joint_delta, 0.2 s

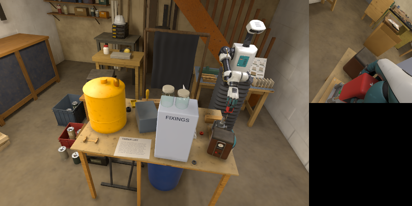R joints 54 -11 75 -9 -93 1, 652 -141 301, -2 0 -100, 100 5 -2, 36, tips 14 21 124, 21 71 125, 5 73 125, -13 64 121, -28 68 109. Torso joints 410. Base. Camera 1838 -521 1038, -80 -15 -57, -22 97 5

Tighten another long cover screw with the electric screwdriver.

R507516502561489436484t516541483i499477493m499485495r500499500l500500500 B500500500
